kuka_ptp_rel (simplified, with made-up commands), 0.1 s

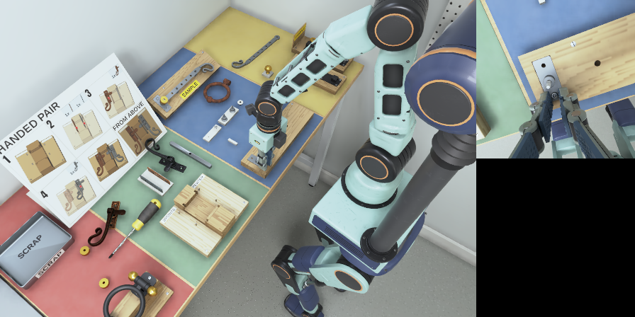R joints 0 9 19 140 -6 32 23, 309 96 43, -1 0 -100, 3 -100 0, 13. Torso joints 362. Base. Camera -68 633 1045, 37 -41 -83, -74 -67 -1

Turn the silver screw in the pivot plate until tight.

PTP_REL {A1 1.83, A2 0.32, A3 1.60, A4 -0.33, A5 -0.54, A6 0.27, A7 -11.88}
